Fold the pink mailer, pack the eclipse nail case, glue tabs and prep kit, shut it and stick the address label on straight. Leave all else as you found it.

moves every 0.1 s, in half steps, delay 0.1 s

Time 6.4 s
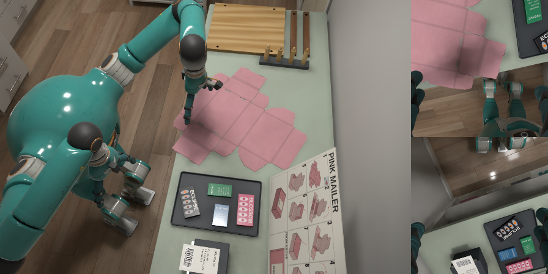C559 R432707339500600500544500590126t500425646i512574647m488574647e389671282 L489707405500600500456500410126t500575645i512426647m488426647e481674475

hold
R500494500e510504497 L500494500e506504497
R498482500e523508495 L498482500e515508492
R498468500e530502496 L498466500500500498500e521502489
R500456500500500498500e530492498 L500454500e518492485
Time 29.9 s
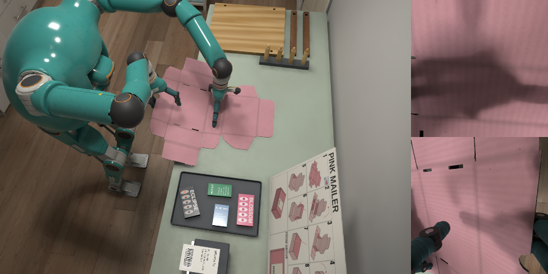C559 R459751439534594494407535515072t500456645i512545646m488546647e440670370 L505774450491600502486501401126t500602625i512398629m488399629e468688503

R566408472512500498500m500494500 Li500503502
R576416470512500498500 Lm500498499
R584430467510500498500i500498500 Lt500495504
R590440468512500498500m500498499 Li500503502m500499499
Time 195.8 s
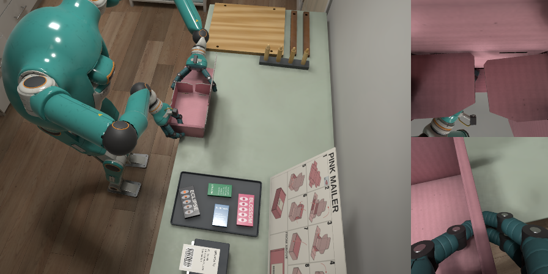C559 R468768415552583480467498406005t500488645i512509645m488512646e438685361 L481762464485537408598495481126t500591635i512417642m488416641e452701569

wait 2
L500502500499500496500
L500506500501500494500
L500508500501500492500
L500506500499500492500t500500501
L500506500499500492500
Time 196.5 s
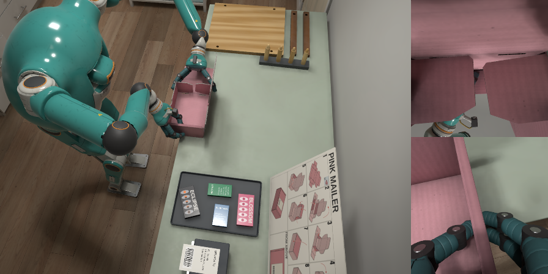C559 R468768415552583480467498406005t500488645i512509645m488512646e438685361 L481763464486538408598490481126t500592635i512417642m488416641e452702570

L498508500499500492500t500498502
L498506500499500494500
Lt500495503
L500502498t500494504
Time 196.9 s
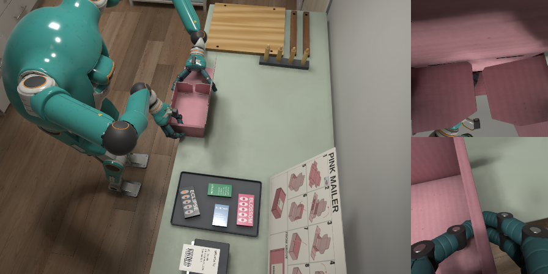C559 R468768415552583480467498406005t500488645i512509645m488512646e438685361 L481764464488538408597485482126t500593635i512416641m488416641e451703570

hold
hold
Lt500500499i500502501
Lt500500499i500501500
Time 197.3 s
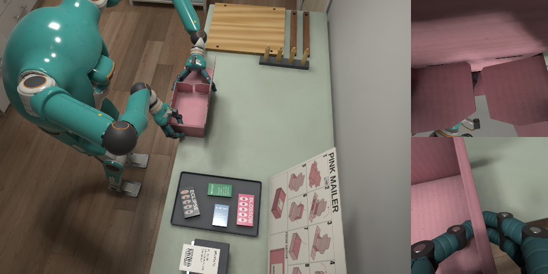C559 R468768415552583480467498406005t500488645i512509645m488512646e438685361 L481764464489538408597485482126t500591636i512415641m488416641e451703571

Ri500493498m500490496 Lt500501499i500499499m500499499
Lt500502499i500498498m500497498
Lt500503498i500496498m500496497
Lt500503497i500496497m500496497
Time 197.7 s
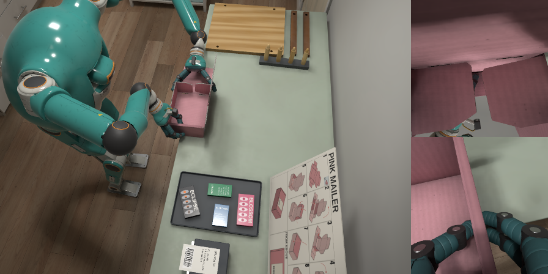C559 R468768415552583480467498406005t500488645i512509646m488512646e438685361 L481764464488538408597485482126t500594634i512414639m488414639e451703570

Lt500503498m500499500
Lt500499501i500499499
Lt500496503i500501500
Lt500494504
Lt500495503i500502501m500501500
Lt500496503
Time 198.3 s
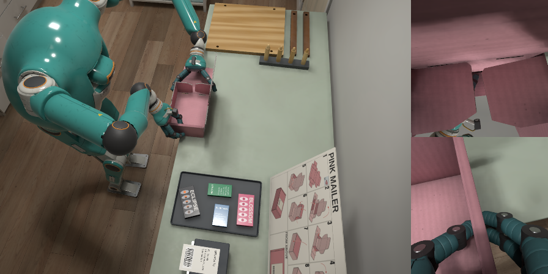C559 R468768415552583480467498406005t500488645i512509646m488512646e438685361 L481764464488538408597485482126t500592635i512412638m488413639e451703570

Lt500496502
Lt500496502i500503502m500502501
Lt500493504i500502501m500503502
Lt500490506i500505503m500507504
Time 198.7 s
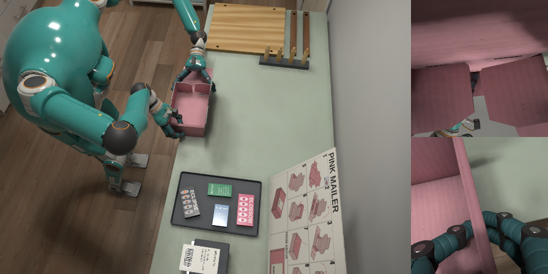C559 R468768415552583480467498406005t500488645i512508646m488512646e438685361 L481764464489538408597485482126t500589637i512414639m488414639e451703570

Lt500484508i500510505m500511505
Lt500483508i500513506m500512505
Lt500489505i500510505m500509504
Lt500495502i500506503m500505502
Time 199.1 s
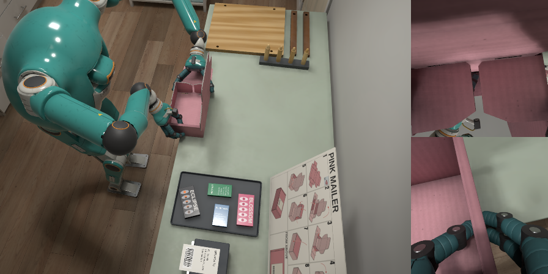C559 R468768415552583480467498406005t500488645i512509646m488512646e438685361 L481764464489538408597485482126t500580642i512417641m488420642e451703571

Lt500498501i500504502m500503502
Lt500500501i500503501m500501501
Lt500501500i500502501m500500501
Lt500501500i500501501m500499500
hold
Lt500500499i500501501
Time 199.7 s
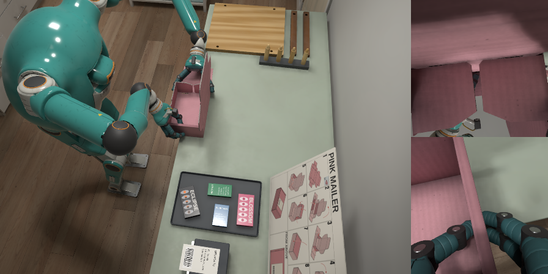C559 R468768415552583480467498406005t500488645i512509646m488512646e438685361 L481764464488538408597485482126t500584640i512416640m488418642e451703570

Li500501500
Li500501500
Lt500502499
Lt500497502i500505502m500505502
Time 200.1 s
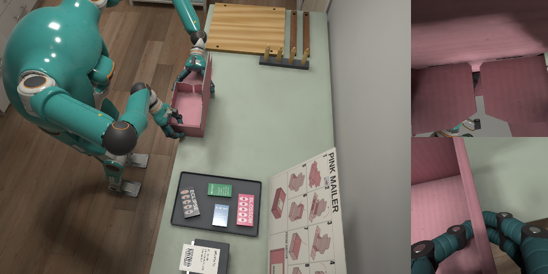C559 R468768415552583480467498406005t500488645i512509646m488512646e438685361 L481764464488538408597485481126t500585639i512416640m488417642e451703570

Lt500489505i500510505m500511504
Lt500480508i500516507m500516506
hold
Lt500485506
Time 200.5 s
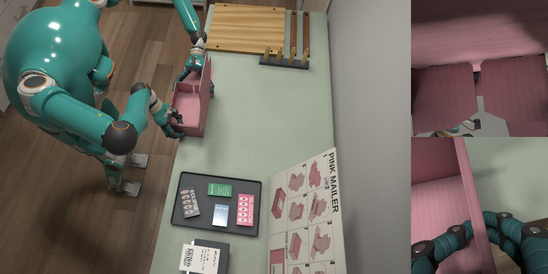C559 R468768415552583480467498406005t500488645i512509646m488512646e438685361 L481764464488538408597485481126t500580641i512418642m488422643e451703570

Lt500487506
Lm500512505
Lt500489505i500513505m500510504
Lt500491504i500510504m500507503
Lt500495503i500506503m500505502
Lt500499501i500501501m500501501
Lt500500499i500499500m500499500
Lt500499500
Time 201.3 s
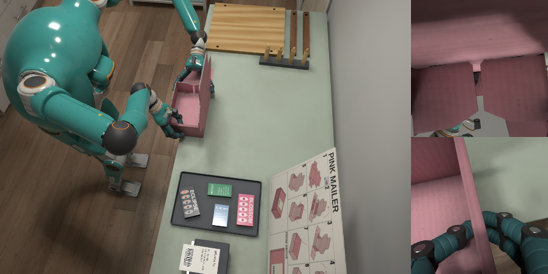C559 R468768415552583480467498406005t500488645i512509646m488512646e438685361 L481764464488538408597485481126t500583640i512417641m488419643e451703570

Li500501500m500501500
Li500501500
hold
Li500501500m500502501
Lt500498501
Lt500506498m500494497
Lt500505499m500490495
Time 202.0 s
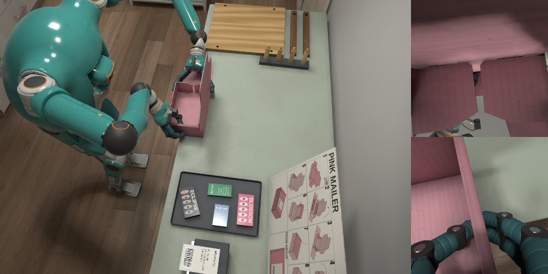C559 R468768415552583480467498406005t500488645i512509646m488512646e438685361 L481764464488538408597485482126t500584640i512417640m488419642e451703570

Lm500490494
Lt500501500m500498499
Lm500503501
Lm500505503
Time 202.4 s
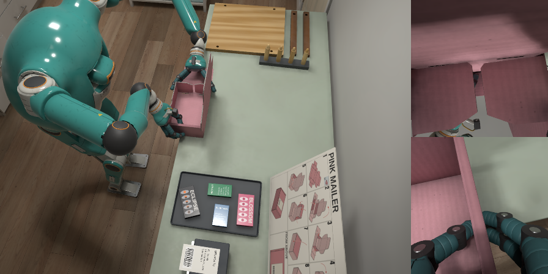C559 R468768415552583480467498406005t500488645i512509646m488512646e438685361 L481764464489538408597485482126t500591637i512416640m488411638e451703570

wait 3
Rt500507497i500492497
hold
hold
R502504500t500504498i500495498m500494497
R502502500t500501500i500499500m500499500
Rt500499500i500501500m500501500
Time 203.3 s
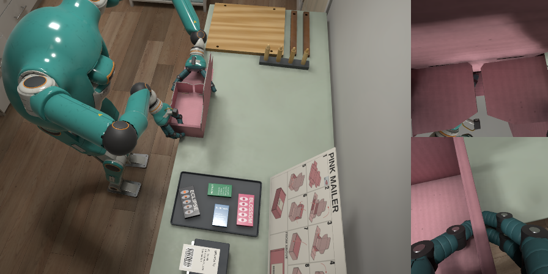C559 R468768415552583480467498406006t500487645i512509646m488513646e438685360 L481764464489538408597485482126t500591637i512416640m488415640e451703570

Rt500498500i500502500m500502500
hold
hold
hold
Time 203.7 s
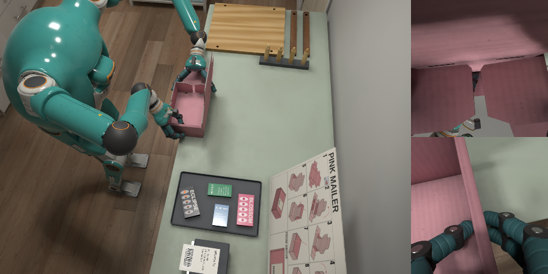C559 R469768415552583480467498406011t500485645i512511646m488515646e438685360 L481764464489538408597485482126t500591637i512416640m488415640e451703570

hold
Rt500501500 Lt500499500m500499501
Lt500500499
Lm500499500
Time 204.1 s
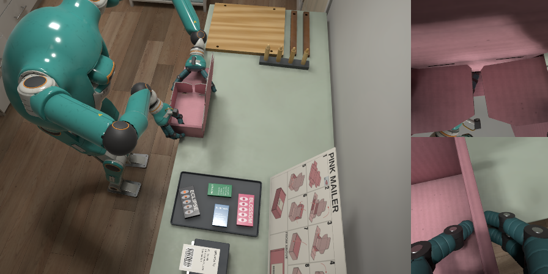C559 R468768415552583480467498406011t500485645i512511646m488515646e438685360 L481764464488538408597485482126t500591636i512416640m488413641e451703570

Lt500498500
Lt500496502
hold
Rt500502499
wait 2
Rm500499500 Lm500499500
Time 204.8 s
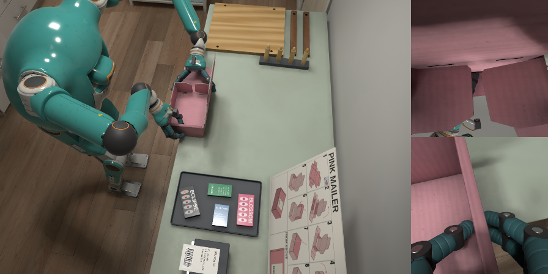C559 R469768415552583480467498406010t500486645i512511646m488515646e438685360 L481764464488538408597485482126t500589637i512415640m488413640e451703570

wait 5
Ri500499499
hold
hold
Lt500500501
hold
Rt500501500
Ri500499500 Li500501501
Rm500498499
hold
hold
hold
hold
Lt500499501i500501501
Lt500499500i500499500
Lt500501499i500498499m500498499
Lt500503498i500497498m500497498
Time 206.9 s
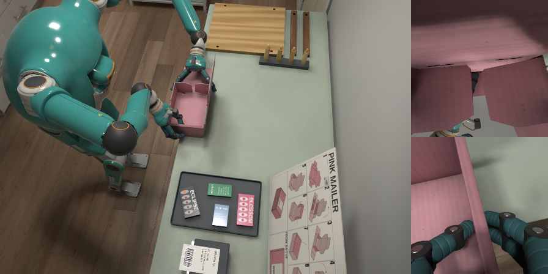C559 R468769415552583480467498406010t500486645i512511646m488514646e438685360 L481764464488538408597485482126t500591636i512414640m488412640e451703570

Lt500505497i500496497m500496497
Ri500498500 Lt500506495i500492494m500492493
Lt500508491i500486490m500488490
Lt500505494i500490493m500492493
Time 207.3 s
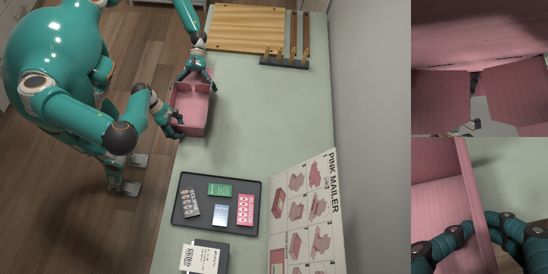C559 R469769415552583480467498406010t500486645i512511646m488514646e438685360 L481764464488538408597485482126t500598631i512406634m488404634e451703570

Lt500501498i500497498m500497497
Lm500501500
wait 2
Ri500499499 L501498508
L504496522504498497500t500499500
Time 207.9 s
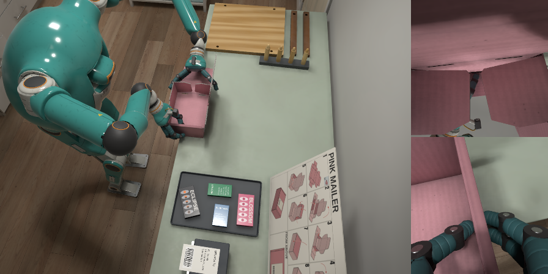C559 R469769415552583480467498406010t500486645i512511646m488514646e438685360 L481764464488538408597485481126t500599629i512402632m488402631e451703571

L508494535508496497500
L510490545509494496500
L510490545509494496500
L509492541508496497500
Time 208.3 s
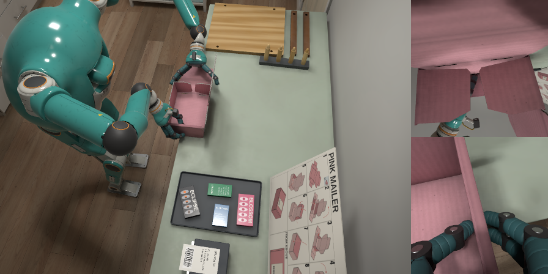C559 R469769415552583480467498406010t500486645i512511646m488514646e438685360 L483762472493543410597483484126t500598629i512402632m488402632e447697576

Rm500499500 L505494528506498499500
L502498512
hold
hold
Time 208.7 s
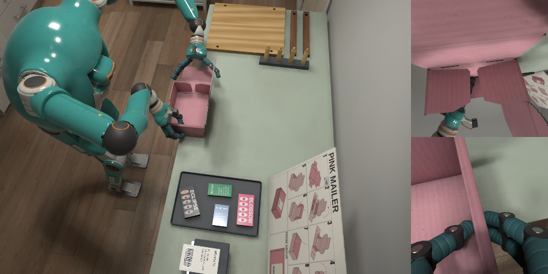C559 R468769415552583480467498406010t500486645i512511646m488514646e438685360 L484761477494546411597483485126t500598629i512402632m488402632e446695577

hold
Rt500504499i500498500m500497499 L493494505502502498500t500493507i500509506m500509506
Rt500509497i500494498m500493498 L482488513504502497500t500489509i500512508m500513508
Rt500513494i500491496m500489496 L475482519506504499500t500489509i500511507m500512508
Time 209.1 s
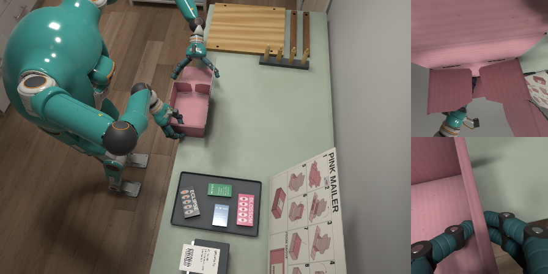C559 R469769415552583480467498406007t500488644i512510646m488513646e438685360 L482760479494547412597482484126t500592634i512409636m488409636e444693579

Rt500511495i500491496 L471478521508506499500t500487509i500509506m500510507
R500502500t500512495i500491496m500490496 L467470522511510496500t500488507i500514508m500512507e484452511
Rt500511495e501496504 L465462518515514495500t500488507i500513507m500513507
L468452506519518493500t500490504i500513505m500513505
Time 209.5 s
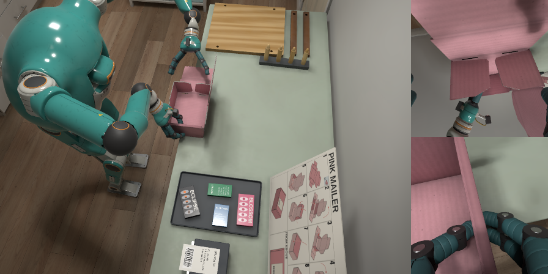C559 R468769415552583480467498406005t500489644i512509645m488512646e438685361 L475754483489555417595481475126t500578644i512423645m488423644e440683581

L474446492523520492500t500493502i500511502m500511502
L480446481527522491500t500494500i500512500m500512500
R500502498 L489448472529524491500i500512500m500511500
L495458462529524491500t500495500i500504500m500504500
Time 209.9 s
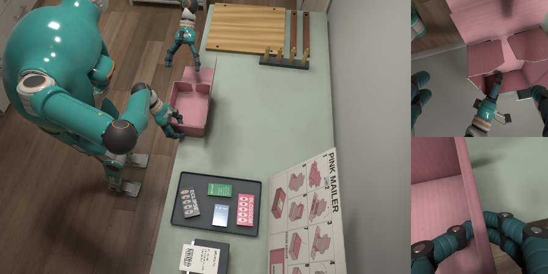C559 R469769415552583480467498406005t500489644i512509645m488512645e438685361 L470742480481571432588481457114t500569646i512438647m488438647e442671577

L498470456529522491500t500490500i500504500m500504500
L503480447527522491500t500497501i500503500m500503500
L505488438527522491500t500500499i500502500
L507494434527522491500t500498499i500501500m500501500
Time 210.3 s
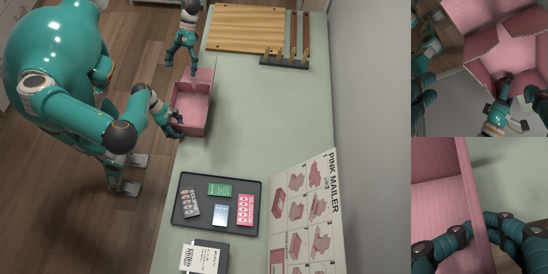C559 R469769415552583480467498406005t500489644i512509645m488512645e438685361 L470738469476585452578487439105t500564646i512442647m488442647e453663560

L509498433527522491500t500496499e542468391
L509502433525522492500t500496501i500504501m500504501
L507504434523520490500t500491502i500508501m500508501
L504506432521518490500t500499500i500499500m500499500
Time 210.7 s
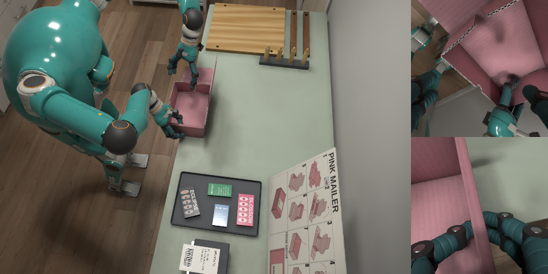C559 R468769415552583480467498406005t500489644i512509645m488512645e438685361 L472738455476593474566496425097t500558646i512445647m488445647e461658536

L504510432519516493500m500497499
L503512435517514495500
L503514437515512493500
L501516439511510494500
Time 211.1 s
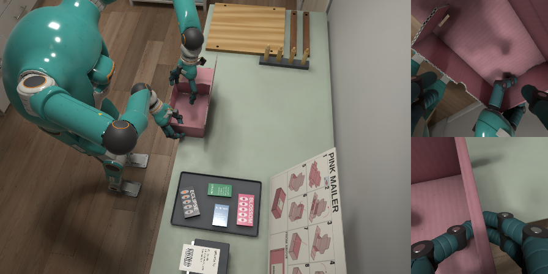C559 R468769415552583480467498406005t500489644i512509645m488512645e438685361 L473741441478597489557504418100t500559645i512442647m488442646e464659514

L500516443508506497500
L500516451506504497500
L499514458
L498512466502502500500e493510461
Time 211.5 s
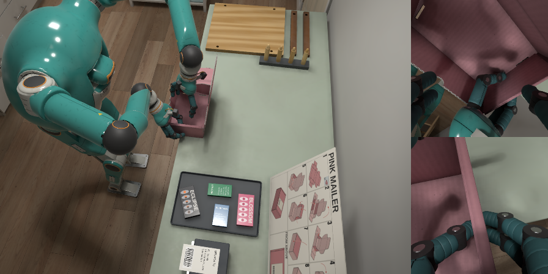C559 R468769415552583480467498406005t500489644i512509645m488512645e438685361 L473745430480598495554506416100t500559645i512442647m488442646e463663501

L499510474502502500500
L502506486
L501502496
L500500500
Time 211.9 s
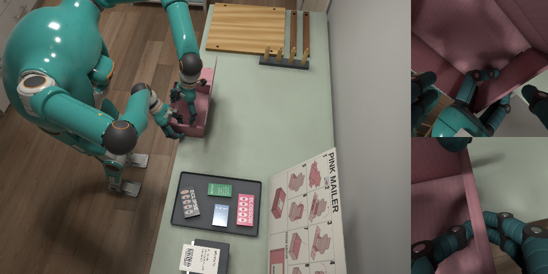C559 R468769415552583480467498406005t500489644i512509645m488512645e438685361 L473746426480598496553507416100t500559645i512442647m488442646e462665496

hold
L498502500
L492512501500502500500
L484524503500504500500
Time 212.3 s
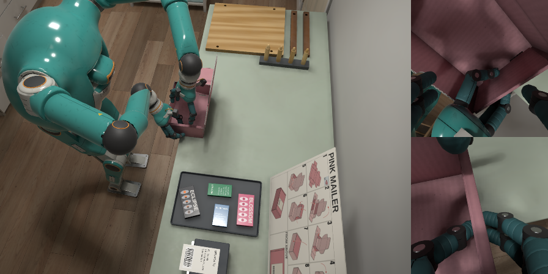C559 R468769415552583480467498406005t500489644i512509645m488512645e438685361 L472747426480598496553507415100t500559645i512442647m488442646e462665496

L487530506
L497528509
L502520510
L501518508t500498501
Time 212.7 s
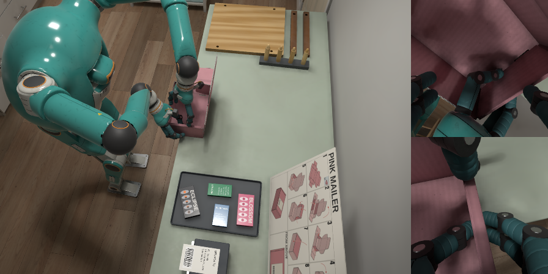C559 R468769415552583480467498406005t500489644i512509645m488512645e438685361 L470750427481598494551504414103t500562645i512442647m488442646e463666498

Lt500497501
Lt500496501
hold
L501520508t500495502
L502526510
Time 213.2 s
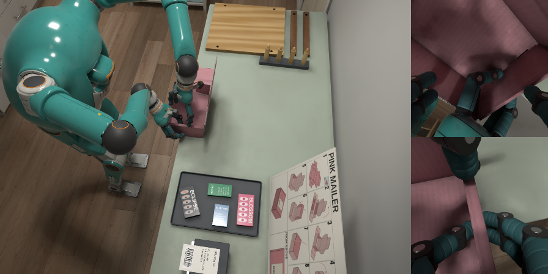C559 R468769415552583480467498406005t500489644i512509645m488512645e438685361 L470751427482598493551503414103t500562645i512442647m488442646e463665498

L502532512t500494502
L502536514
L503536516t500492502
L503538518t500491502
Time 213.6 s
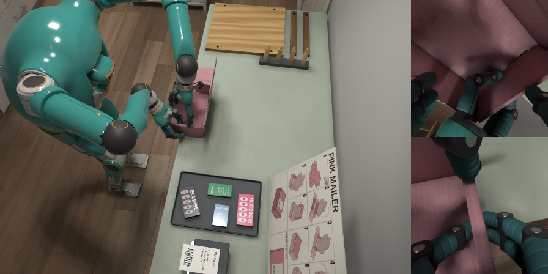C559 R468769415552583480467498406005t500489644i512509645m488512645e438685361 L470752427483598491551501414104t500563644i512442647m488442646e463666500

L503538518t500490503
Lt500489503
Lt500488503
Lt500487503
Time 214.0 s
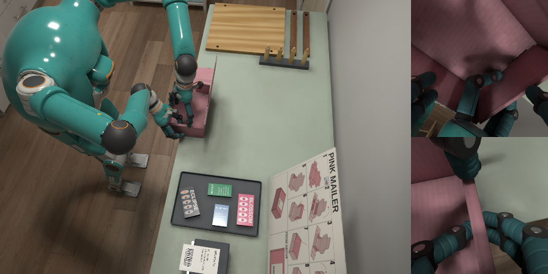C559 R468769415552583480467498406005t500489644i512509645m488512645e438685361 L470752427483598489550499414105t500564644i512442647m488442646e464666501

L503534516t500486504
L502522510t500485504
L501506504
L500492500t500485503
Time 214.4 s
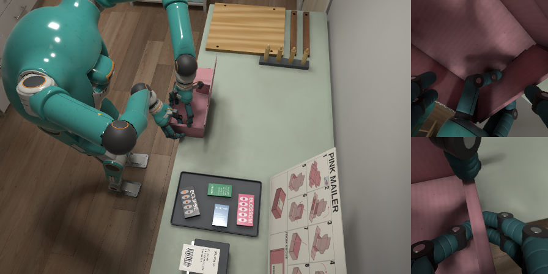C559 R468769415552583480467498406005t500489644i512509645m488512645e438685361 L470751427483598491551501414102t500561646i512442647m488442646e463666499

L498478500t500485502
L498466513507496505500t500488501
L501458530501494504500t500496500
L504464556495492505500t500508498e503468564
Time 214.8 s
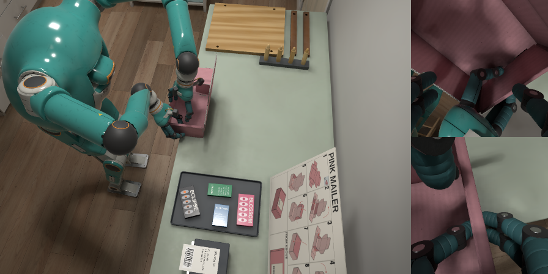C559 R468769415552583480467498406005t500488644i512508645m488512645e438685361 L470744430480598494553505415089t500548648i512442647m488442646e463662502

L507476572491492506500t500511498
L505488550494494503500
L501498518
hold
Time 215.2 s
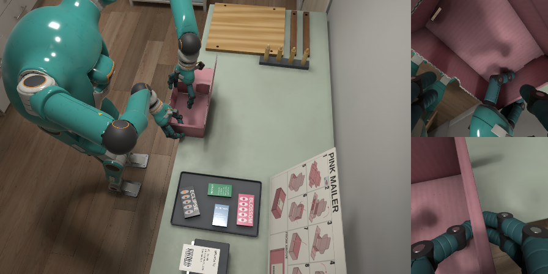C559 R468769415552583480467498406005t500488644i512508645m488512645e438685361 L471741440479597488557502418099t500558646i512442647m488442646e463658514

hold
hold
hold
L500502500
L500504500
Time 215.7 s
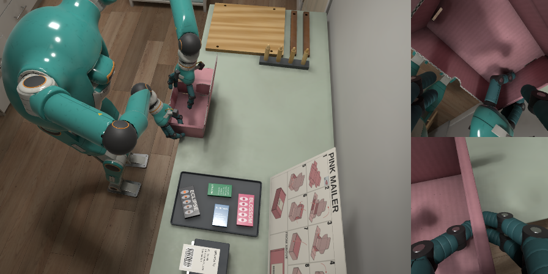C559 R468769415552583480467498406005t500488644i512508645m488512645e438685361 L471741440479597489556503418100t500559646i512442647m488442646e463658514

hold
hold
hold
L499492541489490504500t500508500i500493500m500493501
L496486580477482508500t500516500i500484500m500484501
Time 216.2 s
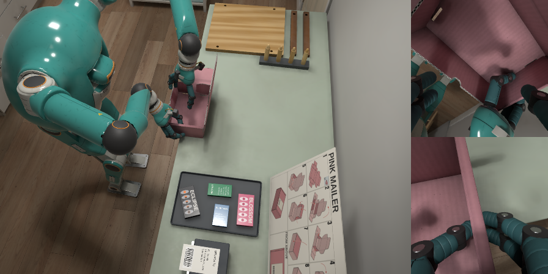C559 R468769415552583480467498406005t500488644i512508645m488511645e438685361 L471741440478597488557502418100t500559646i512442647m488442646e463658519

L493486599472476511500t500523495i500479495m500478495
L489490597470474511500t500521492i500475489m500476489
L484494594470474511500t500525484i500474485m500474485e453518648
L482500593468472512500t500519486m500481488e438524643
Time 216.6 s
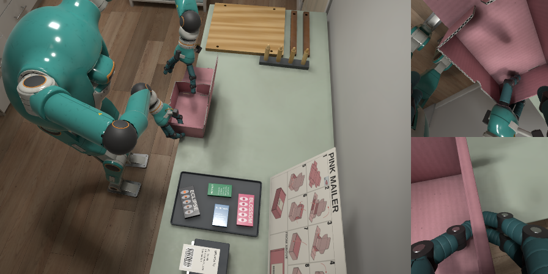C559 R469769415552583480467498406005t500488644i512508645m488511645e438685361 L469738461476590463572490431126t500584641i512416641m488416641e456660553

L485512590464470514500
L490526583462468515500t500504496
L500548569462468515500
Rt500512495m500492498 L513562551462468515500
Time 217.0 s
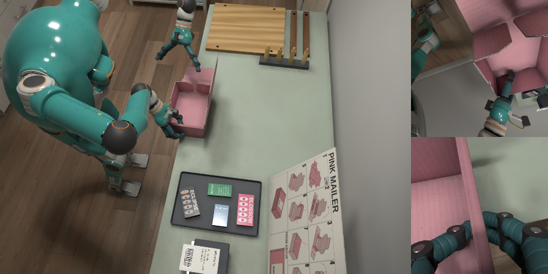C559 R468769415552583480467498406005t500488644i512508645m488511645e438685361 L466741479481573434587482454126t500599629i512401632m488402631e440671579

L529572525464470513500
L543572503468472512500
L549560479477480508500
L551542465487488504500
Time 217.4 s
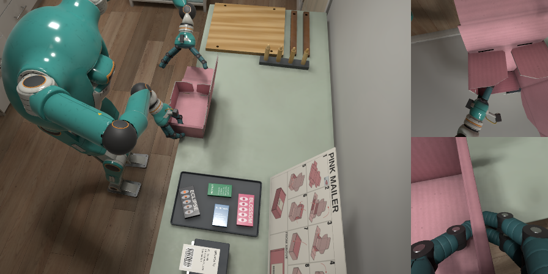C559 R468769415552583480467498406005t500488644i512509645m488511646e438685361 L475757482492551414596482481126t500599629i512401631m488401631e441687581

L544528464491492504500
L532520472492492501500
L516512485
L505504495
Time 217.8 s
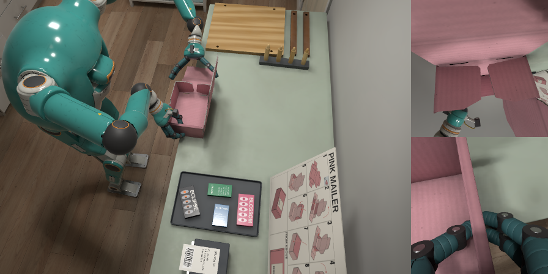C559 R468769415552583480467498406005t500488644i512509645m488511646e438685361 L483762476496546411598482486126t500599629i512401631m488401631e445695577

hold
hold
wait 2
L503504485500502500500
L509510472
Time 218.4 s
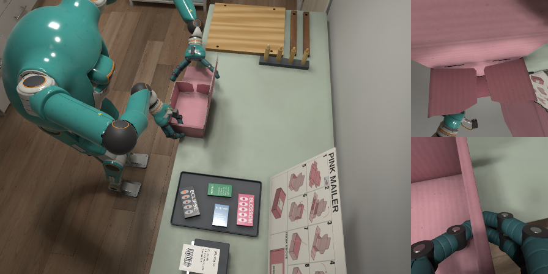C559 R468769415552583480467498406005t500488644i512509645m488511646e438685361 L483762475496546411597482486126t500599629i512401631m488401631e446695576

L506512464500502502500
L501508461500502500500e524504473
L498506464
L495504470
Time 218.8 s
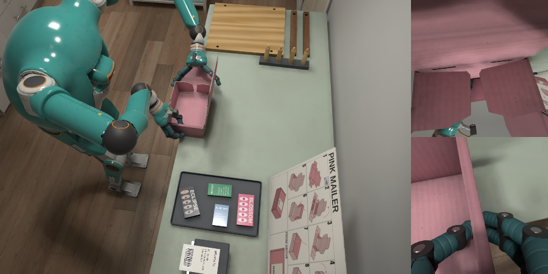C559 R468769415552583480467498406005t500488644i512509645m488511646e438685361 L484764467494546411597482485126t500599629i512401631m488401631e451697571

L497502482
hold
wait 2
Lt500492508i500511509
Lt500490509i500513510
